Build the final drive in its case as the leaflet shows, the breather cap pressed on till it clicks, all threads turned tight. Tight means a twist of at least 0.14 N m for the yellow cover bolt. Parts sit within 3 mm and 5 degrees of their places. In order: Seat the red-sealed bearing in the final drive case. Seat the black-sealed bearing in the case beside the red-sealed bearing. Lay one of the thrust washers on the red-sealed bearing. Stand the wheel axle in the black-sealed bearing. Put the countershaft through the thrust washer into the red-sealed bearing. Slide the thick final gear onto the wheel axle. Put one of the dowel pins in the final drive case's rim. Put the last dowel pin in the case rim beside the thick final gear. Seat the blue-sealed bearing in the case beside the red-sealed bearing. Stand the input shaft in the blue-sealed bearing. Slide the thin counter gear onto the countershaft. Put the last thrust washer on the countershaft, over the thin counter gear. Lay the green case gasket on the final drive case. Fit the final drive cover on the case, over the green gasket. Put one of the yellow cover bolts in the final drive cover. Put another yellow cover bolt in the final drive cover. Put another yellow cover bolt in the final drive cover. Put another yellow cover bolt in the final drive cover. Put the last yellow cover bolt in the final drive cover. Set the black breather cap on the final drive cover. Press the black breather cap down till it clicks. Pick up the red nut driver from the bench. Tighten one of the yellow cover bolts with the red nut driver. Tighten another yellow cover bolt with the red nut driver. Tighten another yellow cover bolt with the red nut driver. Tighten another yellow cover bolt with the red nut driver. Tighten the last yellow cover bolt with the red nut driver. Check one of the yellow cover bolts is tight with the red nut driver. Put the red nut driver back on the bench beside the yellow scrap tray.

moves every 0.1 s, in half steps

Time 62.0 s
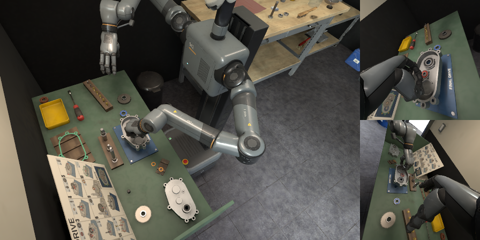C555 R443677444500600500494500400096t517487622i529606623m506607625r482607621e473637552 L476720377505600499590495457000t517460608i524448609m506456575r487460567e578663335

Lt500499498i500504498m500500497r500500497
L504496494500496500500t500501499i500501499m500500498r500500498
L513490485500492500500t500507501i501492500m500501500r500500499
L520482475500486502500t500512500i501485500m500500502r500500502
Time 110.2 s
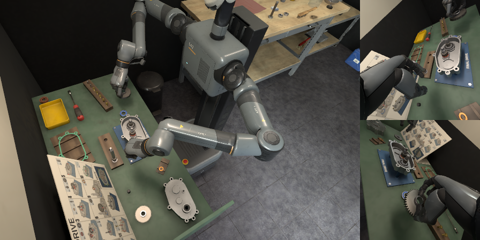C555 R449717437499600500464500407011t517527608i525563609m506545563r486543556e466657549 L480709347500600500594500467012t517474624i525433625m506457575r487460567e591656335

R523432430
R526452418500498500500
R529476408
R531498404500498502500
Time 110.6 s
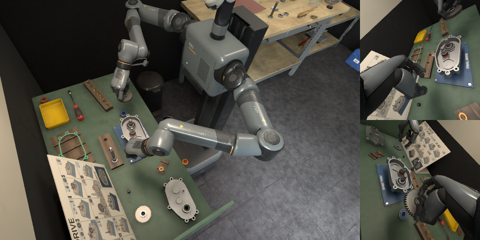C555 R455707420499600501466500406011t517527608i525563609m506545563r486543556e456665533 L480709347500600500594500467012t517474624i525433625m506457575r487460567e591656335

R531514408
R529520414e477534406
R525518428498498502500 L502498502
R520516443
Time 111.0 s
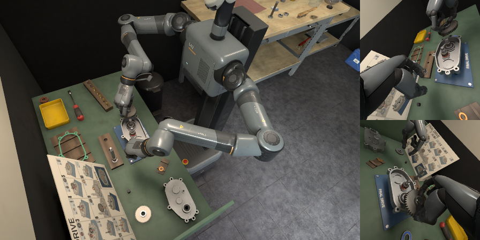C555 R461711401498600501467500406011t517527608i525563609m506545563r486543556e450673512 L480709347500600500594500467012t517474624i525433625m506457575r487460567e591656336

R513512459
R510508473
R505504486
R502500496500500502500
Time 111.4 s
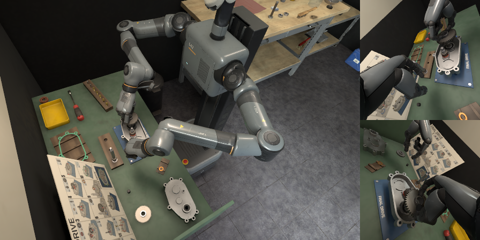C555 R463713394497600501467500406011t517527608i525563609m506545563r486543556e450676505 L480709347500600500594500467012t517474624i525433625m506457575r487460567e591656336

hold
hold
hold
hold
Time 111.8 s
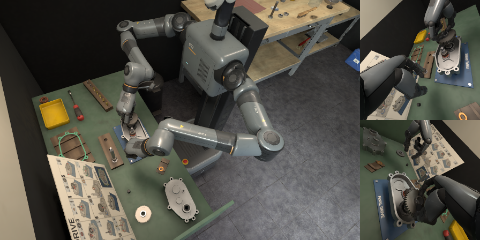C555 R463713394497600501467500406011t517527608i525563609m506545563r486543556e450676505 L480709347500600500594500467012t517474624i525433625m506457575r487460567e591656336

R500510502498500502500
R500524502496500506500
R500528502494500506500
R502524500494500506500
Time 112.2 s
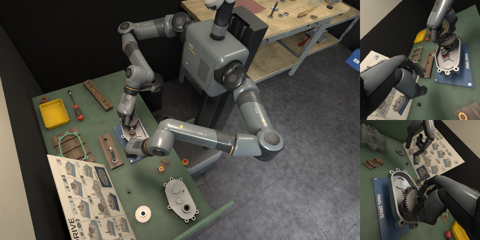C555 R463718394494600498467496406011t517527608i525563609m506545563r486543556e451679506 L480709347500600500594500467012t517474624i525433625m506457575r487460567e591656336

R502516500
R502510500
R502508502
R500506502
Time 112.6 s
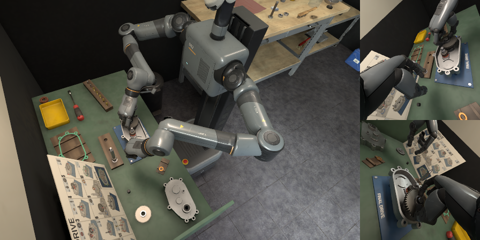C555 R463721394492600497467494406011t517527608i525563609m506545563r486543556e452681507 L480709347500600500594500467012t517474624i525433625m506457575r487460567e591656336

hold
R500498500
hold
hold
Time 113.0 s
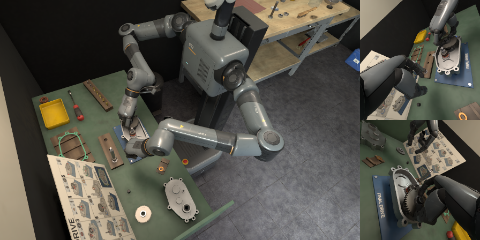C555 R463721394492600497467494406011t517527608i525563609m506545563r486543556e452681507 L480709347500600500594500467012t517474624i525433625m506457575r487460567e591656336

R500504500
R500508500
R502510500
R502510500
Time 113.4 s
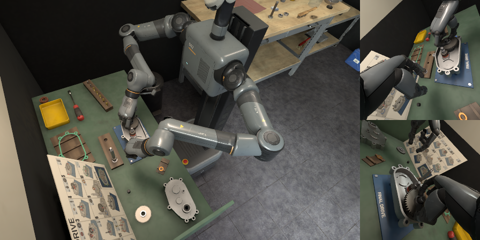C555 R463724394492600497467494406011t517527608i525563609m506545563r486543556e452682507 L480709347500600500594500467012t517474624i525433625m506457575r487460567e591656336

R500510500
R500510500t502508497i499491495
R502506500t501503499i500497499
Rt500499500i500501500
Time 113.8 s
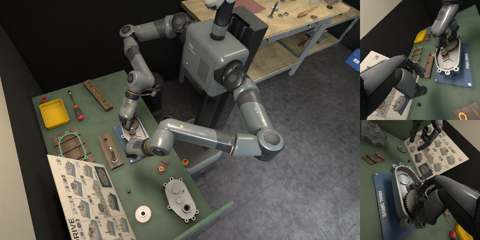C555 R463725394492600496467494406011t517527608i525564610m506545563r486543556e453683507 L480709347500600500594500467012t517474624i525433625m506457575r487460567e591656336

Rt500498500i500501500 L500500500
Rt500497500i500502499
Rt500497500i500502499
R500500502t500494500i501507499m500500502r500499502
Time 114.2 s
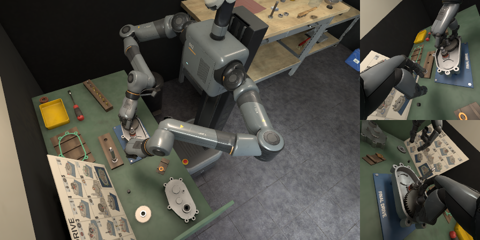C555 R463725394492600496467494406016t517523608i526567609m506545563r486543556e453683507 L480709347500600500594500467012t517474624i525433625m506457575r487460567e591656335

Ri501508500m500499505r500498505
Ri500506500m500500506r500497506
Ri500502500m500499504r500498507
Rm500500504r500499505
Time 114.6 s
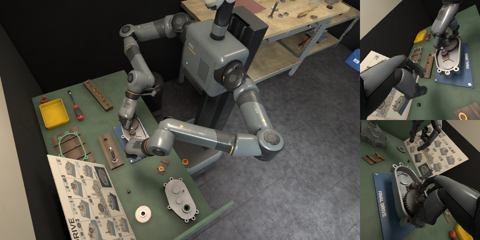C555 R463725394492600496467494406023t517519608i526573609m506544569r487540563e453683507 L480709347500600500594500467012t517474624i525433625m506457575r487460567e591656335

R502494500m500500504r500500504
R502488500m500500505
R500484498m500500506
R498480500r500500501
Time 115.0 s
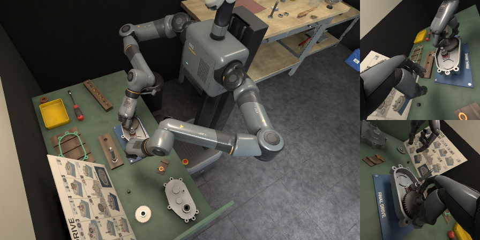C555 R463723394492600496467494406023t517519608i526573609m506544575r487540566e452682507 L480709347500600500594500467012t517474624i525433625m506457575r487460567e591656335

R500474500m500500501e494482496
R500468500e492478497
R500466500
R500470500
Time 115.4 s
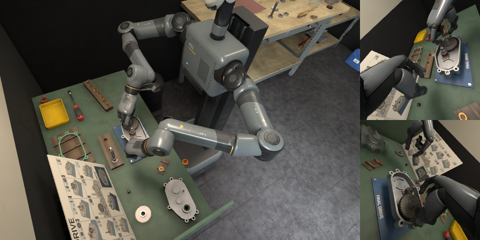C555 R463716394492600496467494406023t517519608i526573609m506544575r487540567e451678507 L480709347500600500594500467012t517474624i525433625m506457575r487460567e591656335

R500482500
hold
hold
R491502509t501503500i500497500
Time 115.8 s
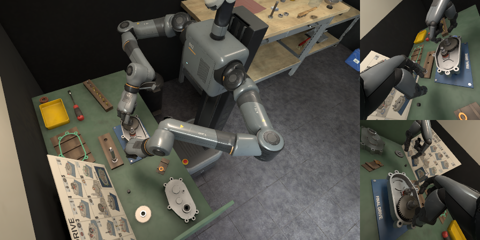C555 R463715394492600496467494406023t517519608i526573609m506544575r487540567e451677507 L480709347500600500594500467012t517474624i525433625m506457575r487460567e591656335

R480504521t500505500i499495500
R469508534
R461510543500500498500i500495500
R450514556502500498500t500502500
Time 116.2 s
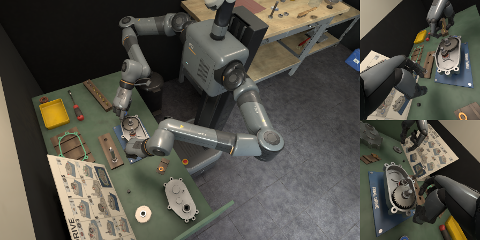C555 R456716402493600497467494406015t517524608i526567609m506544575r487540567e452676515 L480709347500600500594500467012t517474624i525433625m506457575r487460567e591656336

R439516566502502498500i500497500
R432516571502502496500t500502500e518468576
R430516575t500499499e521460572
R430518577t501503498i500496498m500500499r500500499e523458564
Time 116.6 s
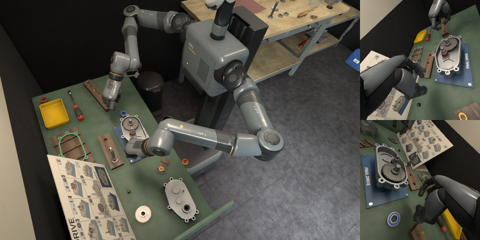C555 R441720418494600498466496406013t517525608i526565609m506544575r487540567e455669531 L480709347500600500594500467012t517474624i525433625m506457575r487460567e591656335

R430518575500502498500t500500499i500499500m500499500r500500499e526464558
R428516575502502496500t501504500i500497499m500500499
R428518577t500501501i500502501m500500501r500500501
R428518575500502498500r500500501
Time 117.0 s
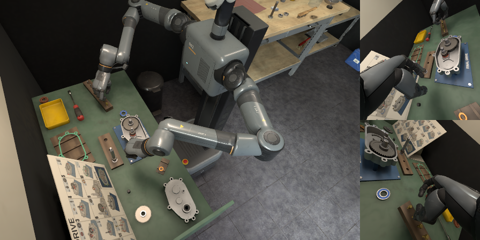C555 R425724435496600499465497406009t518528607i525563608m506544575r487540566e461662542 L480709347500600500594500467012t517474624i525433625m506457575r487460567e591656335

R430518575500502496500
R430516577
R430516575502500498500
R432516573504502498500
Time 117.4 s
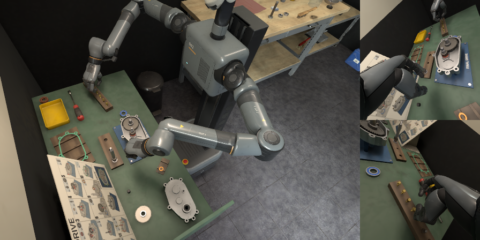C555 R410728451498600499465499406010t518528608i526565609m506544575r487540567e464657547 L480709347500600500594500467012t517474624i525433625m506457575r487460567e591656335

R437516567502502498500
R445514558
R456510547502500498500
R469506534
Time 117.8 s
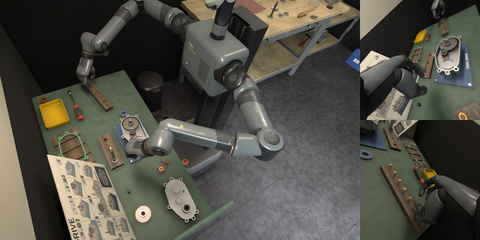C555 R399730462500600500464500407010t518528608i526565609m506544575r487540567e465656548 L480709347500600500594500467012t517474624i525433625m506457575r487460567e591656335

R480504523
R491502511
hold
R500500500
hold
R500502500
